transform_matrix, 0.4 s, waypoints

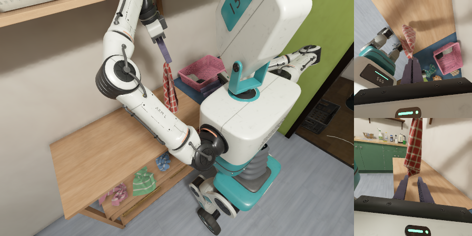R 339 -113 187, 36 91 -21, 93 -37 0, 30. L 399 58 438, -5 -27 -96, 90 -42 7, 2. Base. Camera -118 419 773, 54 -38 -75, -66 -75 -9
right matrix: 0.079 0.930 0.360 0.339 0.194 -0.368 0.909 -0.113 0.978 -0.002 -0.209 0.187; gripper: 0.030
left matrix: 0.424 0.904 -0.050 0.399 0.867 -0.422 -0.266 0.058 -0.262 0.069 -0.963 0.438; gripper: 0.002
base: 0.000 0.000 0.000

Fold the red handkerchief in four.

left matrix: 0.424 0.904 -0.050 0.399 0.867 -0.421 -0.266 0.058 -0.262 0.070 -0.963 0.438; gripper: 0.005
